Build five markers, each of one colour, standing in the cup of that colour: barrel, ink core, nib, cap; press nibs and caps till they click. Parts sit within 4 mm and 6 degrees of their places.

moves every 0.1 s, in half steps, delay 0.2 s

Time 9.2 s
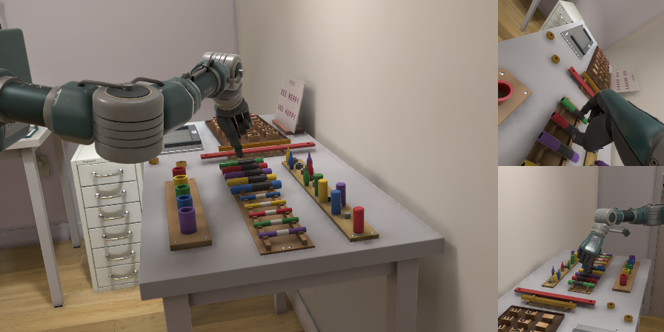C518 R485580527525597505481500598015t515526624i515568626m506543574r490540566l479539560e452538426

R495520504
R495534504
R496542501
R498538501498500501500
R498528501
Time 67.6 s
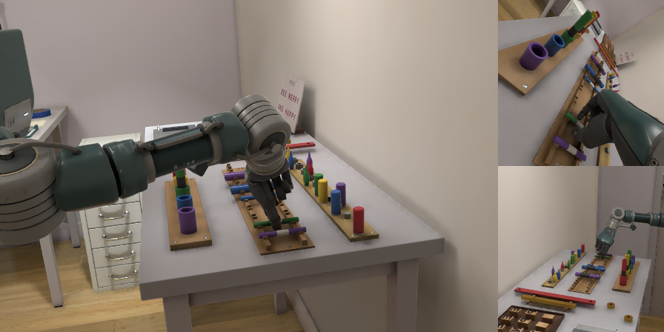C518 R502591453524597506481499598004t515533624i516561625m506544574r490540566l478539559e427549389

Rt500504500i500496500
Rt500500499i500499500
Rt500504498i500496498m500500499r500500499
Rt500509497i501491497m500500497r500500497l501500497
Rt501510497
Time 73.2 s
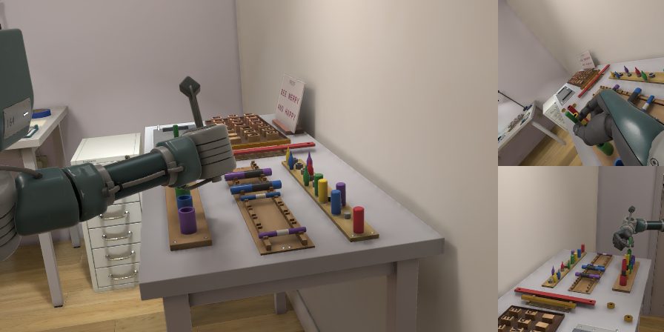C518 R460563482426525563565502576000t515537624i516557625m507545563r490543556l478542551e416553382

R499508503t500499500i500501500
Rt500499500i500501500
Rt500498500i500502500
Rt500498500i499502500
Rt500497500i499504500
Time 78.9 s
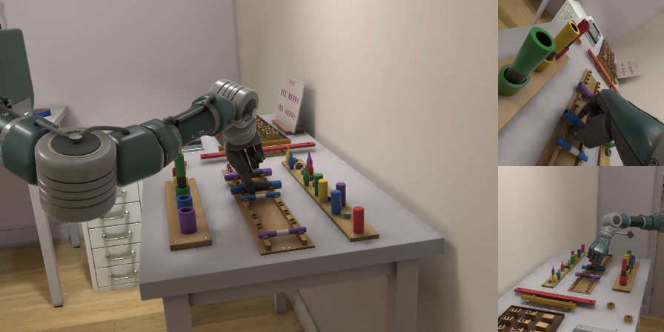C518 R491590495524597505481500598007t515532625i515563626m506544574r490540566l479539560e439549404

Rt501504499i501496499
R497500503t501508497i501492497m500500497r500500497l500500498
R497498503t501510496i502490496l501500497
R499482503t501511497i502490497m500500497r500500497
R498466501501502502500m500500497r500500497l501501497
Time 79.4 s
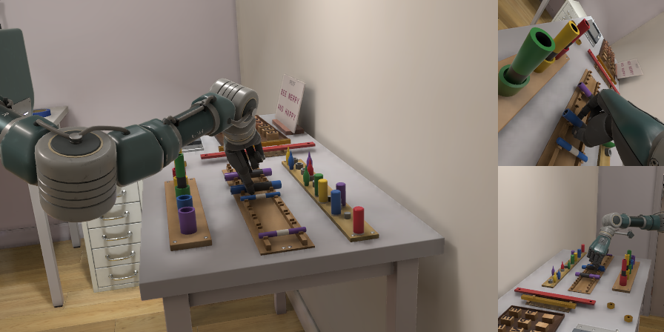C518 R491590495524597505480500598005t515533624i516561625m506544572r490540564l479539558e439549404

R497460497504506511500i501491498m500500497r500500497
R496464493505510523500m500500497r500500497l500500498
R497470490508514531500i501490497m500500497r500500497l500500498
R496476489509516535500
R493478485509516535500m500500497r500501497l500501498
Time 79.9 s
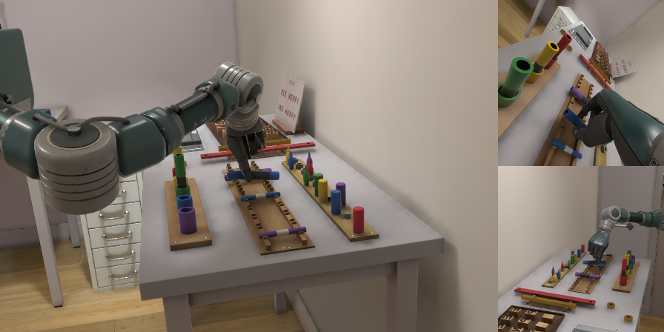C518 R490581494510599508488493599004t515533624i516561626m506544567r490540560l479540554e440547404

R490478482509516535500
R488478481509516535500m500500497l500501498
R487478479509516535500
R486480477509516535500m500501498r499501499l500501499
R486480475509514535500e488498483
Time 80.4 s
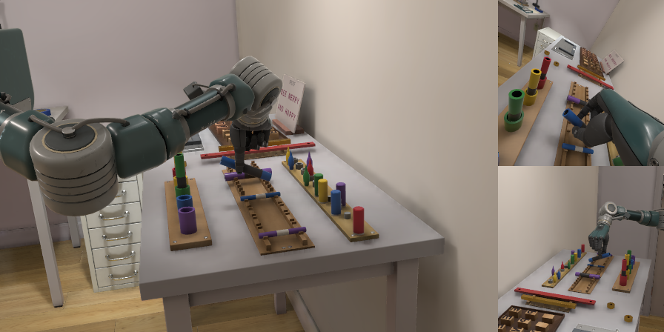C518 R487576489480596517507484598004t515533625i516561625m506544563r490541557l478541551e439547402

R483480474508514533500
R481480474508516533500r500502499
R479480473509516535500
R479482473509516535500
R479484473509516535500
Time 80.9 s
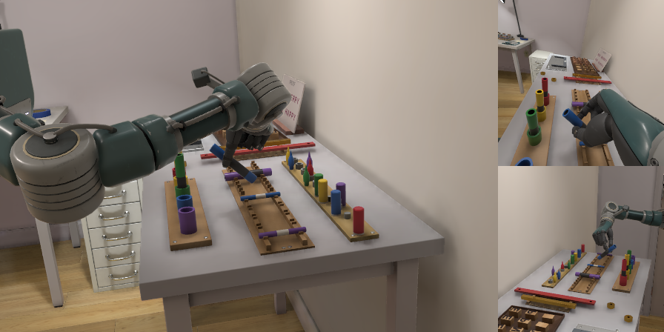C518 R481570482454584530526481595005t515533625i516561625m506545562r490543556l478542551e435547397

R477486474509514535500
R475488474509514535500
R475490474509516535500
R473492475508516533500e467502471
R473494475508514533500e467500471
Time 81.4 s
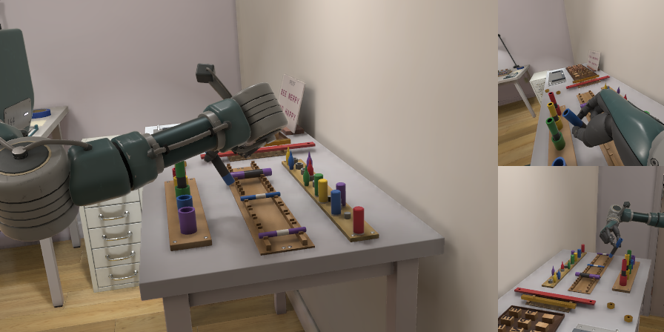C518 R476566475437565542544485589005t515533625i516561625m506545562r490543556l478542551e429549392

R474496479509514535500
R473500481509516535500
R472502484508516533500
R470504484508514531500
R471506488505510523500
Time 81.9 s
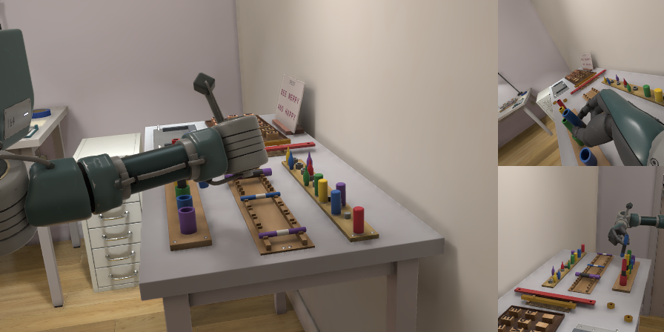C518 R468564469427536558561496579005t515533625i516561625m506545562r490543556l478542551e417550382

R474508491504506513500
R482506497502502506500
hold
hold
hold
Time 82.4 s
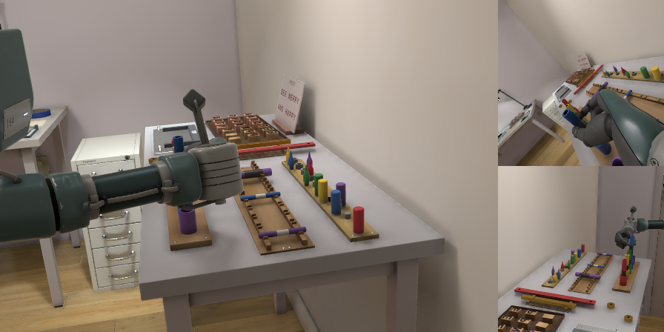C518 R463565467426525563565501576005t515533625i516561625m506545562r490543556l478542551e412551378

R498500501
R497504499499500498500
R497508499497500499500
R498510501497500499500
R499510503
R499510503
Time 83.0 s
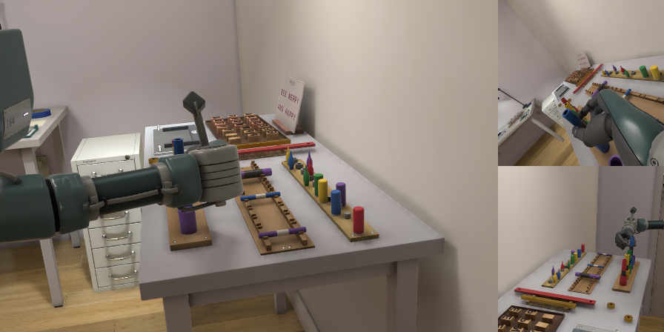C518 R463567467426526562565501576005t515533625i516561625m506545562r490543556l478542551e411551378

R498510501
R498512501
R499512503
R499510503
R499510503
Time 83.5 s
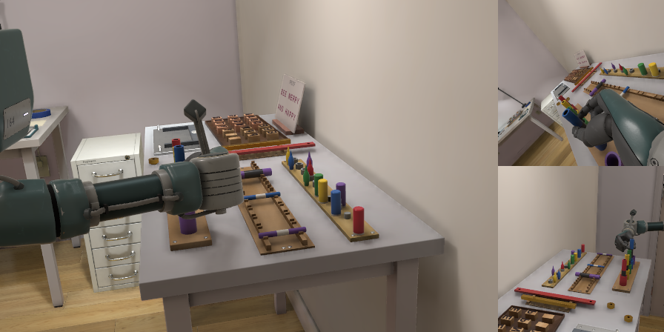C518 R463570466426526562565501576005t515533625i516561625m506545562r490543556l478542551e411552379

R497510503
R497510503
R498510501
R498512501
R498512501
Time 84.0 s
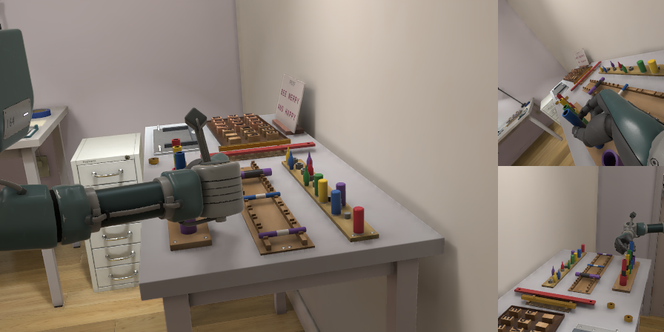C518 R463573467426526562565501576005t515533625i516561625m506545562r490543556l478542551e411554380

R499510503
R499510503
R499510503t501506499i500495499e500498500
R498510501t499500500i500499500
R498506501t500499500i500501500
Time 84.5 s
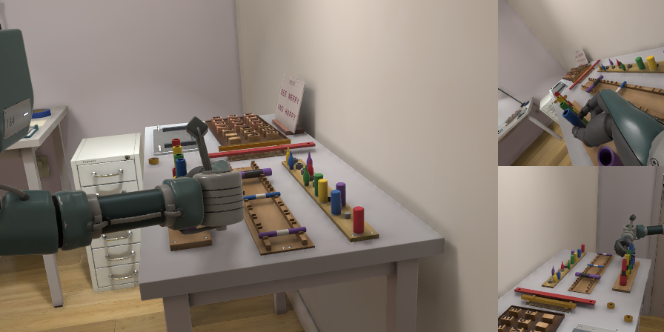C518 R463576467426526562565501576005t515533625i516561626m506545562r490543556l478542551e411554380

Rt500498500i500501500
Rt500498500i500502500
Rt500498500i500503500
Rt501495500i500505500m500499504r500498504l501498502
Rt500496500m500500505l501497503
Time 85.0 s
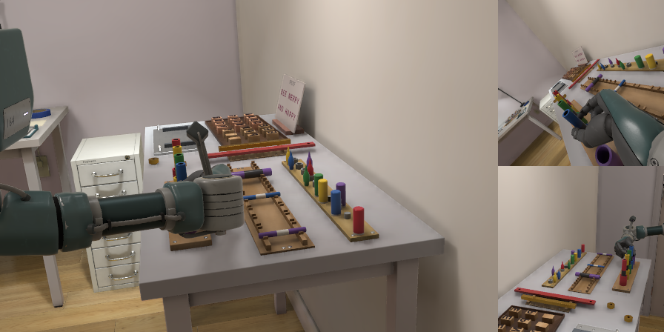C518 R463577467426526562565501576009t515530625i516563626m506545562r490543556l478542551e412554380

Ri499502500m500497506r500498507l500498506
Rm500499506
R502494499t500504499i500497499m500499507r500499506l500500505
R510482491t501509498i501493498m500501504r500500503l501500502
R519472488498498494500t500502500i500498500m500501503r500500502l501500502
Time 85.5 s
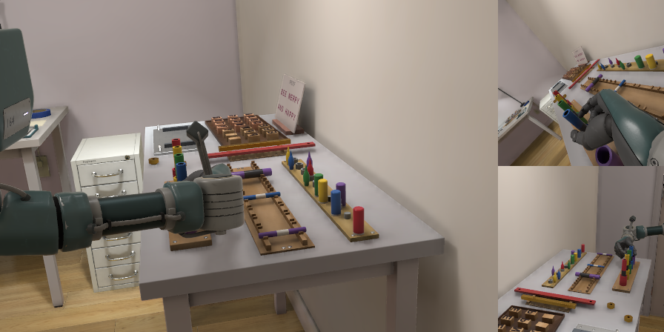C518 R463577466426526562565501576013t515527625i515568626m506543571r490540564l478539558e412554380

R527470491495494483500t500504499i500496499m500500501l501500500
R530474501494488475500t500506498i500493498m500500497r500500497l500500498
R530482507492484469500t500499500i499500500m500500501r500500501l500500501
R530488514491484465500t500499500i500501500m500500501r500500501l500500501
R531492517491484465500t500502500i500498500m500501500r500501500l500501500
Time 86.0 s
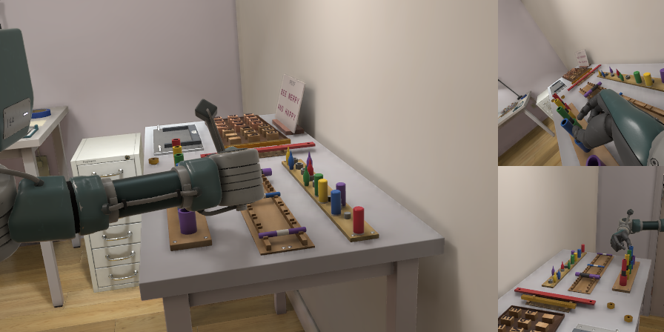C518 R471571465428541555558494581001t515535623i516560624m506543572r490540564l479539558e418552384

R534494521491484465500t500507498i501493498m500500497r500500497l501500497
R536496522489484466500r500500497l501500497e544484532
R538496526489484466500t499494502i499505502m500500502r500500502l500500501
R538498526491484465500m500500502r500500502l500500502
R538502528491484465500t500493502i499506502m500500502r500500502
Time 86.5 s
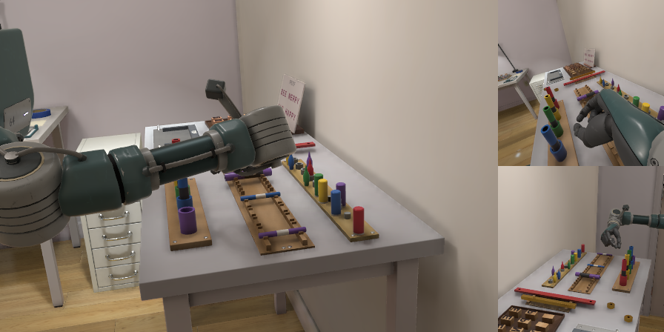C518 R481571469438567540542485590000t515538622i516557624m506543571r490540563l479539557e430549392

R538502528490484463500m500500501r500500501l500500501
R536502528490484463500m500500501
R534504529491486465500
R533506529491486465500
R530508528491484465500
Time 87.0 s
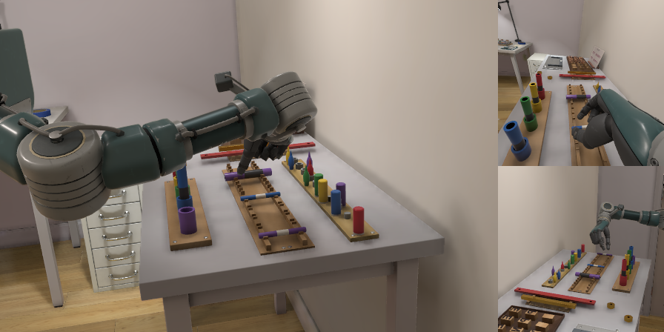C518 R492572476458587526522482596008t515531624i515563626m506543574r490540566l478539559e439546402

R526508528491484465500
R521508525491484465500e514488517
R516508524490484463500e509488510
R511510522490484463500
R504510520491484465500
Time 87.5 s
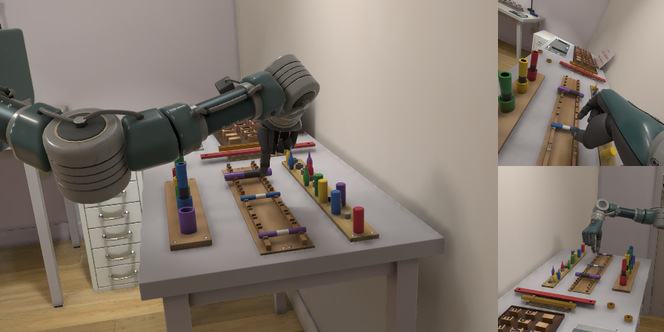C518 R500575481483597516504485599008t515531624i515563626m506543574r490540566l478539559e442544407

R497512516491486465500
R487514512491486465500
R478514509492484467500
R470514505491486473500
R465514501495492483500
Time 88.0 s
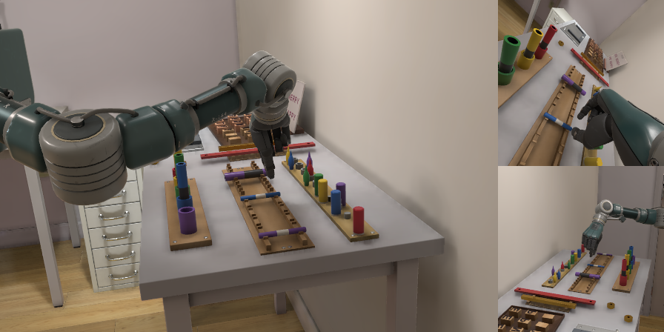C518 R500579485516598507484496599008t515531624i515563626m506543574r490540566l478539559e441545404

R468510500
R483504499499500498500
R494500502
hold
hold
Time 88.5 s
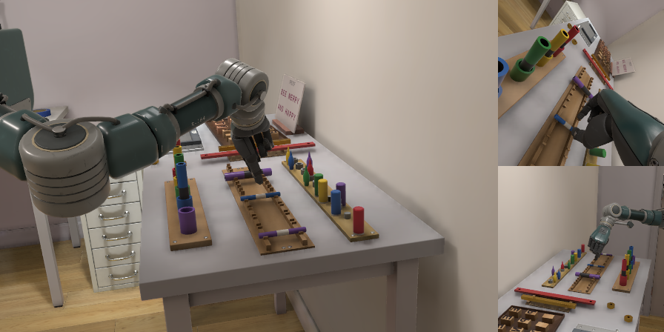C518 R495581485524597505481500598008t515531624i515563626m506543574r490540566l478539559e438546400

R499508503
R499520503
R499534503
R499540503e496512499
R496536501
R498524501
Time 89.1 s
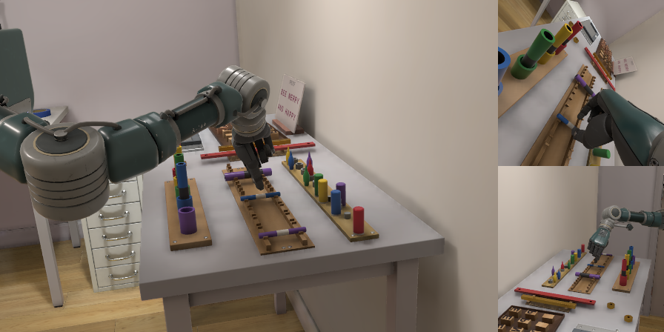C518 R495587485524597505481500598008t515531624i515563626m506543574r490540566l478539559e437548400

R498512501
hold
hold
Rt500505500i501495500
hold
Rt500505500i501494500
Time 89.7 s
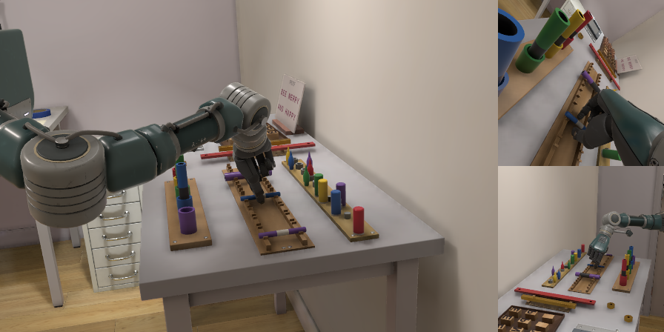C518 R495591485524597505481500598008t515531624i515563626m506543574r490540566l478539559e436549400

Rt500504500i500495500
Rt500504500i500495500
Rt500502499i500497499
Rt500506498i501493497m500500499r500500498l500500499
Rt501510496i502490495m500500497r500500497l501500497
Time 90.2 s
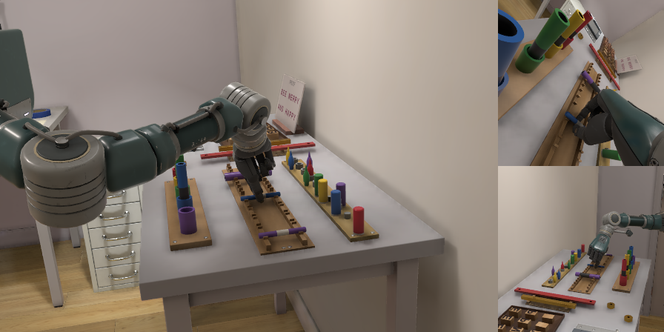C518 R495591485524597505481500598000t515536625i516557626m506543574r490540566l478539559e436549400

R499490503
R497474503t501510497i502490497m500500497r500500497l501501497
R496464501502504508500m500500497r500500497
R495466497507510521500m500500497l500500498
R496470493510512530500m500500497r500500497l500500498
